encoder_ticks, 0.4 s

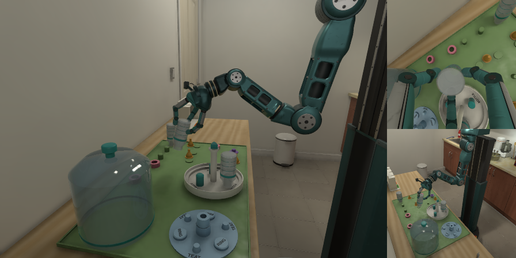R joints 8 2 123 25 -59 144, 536 -19 193, 53 -3 -85, -78 -40 -47, 48, tips 0 -33 152, 28 16 152, -28 16 152. Torso joints 800. Base. Camera 383 749 421, 14 -94 -30, -99 -15 -1
2141,2070,3448,2330,1374,3683,48,0,-33,152,28,16,152,-28,16,152,800,0,0,2048

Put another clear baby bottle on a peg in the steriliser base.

1987,2056,3550,2229,1213,3791,33,0,-26,149,18,11,148,-17,10,148,800,0,0,2048
